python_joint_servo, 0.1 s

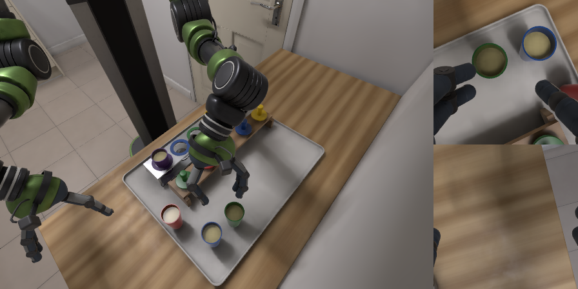R joints 9 20 81 41 -97 67, 650 -230 955, 35 2 -94, 21 -98 6, 126, tips 0 -75 146, 12 74 147, -12 74 147. L joints -5 28 73 42 -80 78, 722 94 988, 44 -5 -90, -12 -99 0, 58, tips 0 38 146, 12 -37 147, -12 -37 147. Torso joints 735. Camera 896 26 1424, -56 21 -80, 40 91 -4
right.servo_j([0.163, 0.358, 1.414, 0.724, -1.691, 1.177])
right.gripper.move(0.126)
right.move_thumb(0.000, -0.075, 0.146)
right.move_index(0.012, 0.074, 0.147)
right.move_middle(-0.012, 0.074, 0.147)
left.servo_j([-0.081, 0.482, 1.281, 0.727, -1.392, 1.367])
left.gripper.move(0.058)
left.move_thumb(0.000, 0.038, 0.146)
left.move_index(0.012, -0.037, 0.147)
left.move_middle(-0.012, -0.037, 0.147)
torso.move(0.735)

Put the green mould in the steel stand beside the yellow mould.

right.servo_j([0.163, 0.356, 1.417, 0.724, -1.692, 1.177])
left.servo_j([-0.041, 0.573, 1.089, 0.766, -1.363, 1.237])
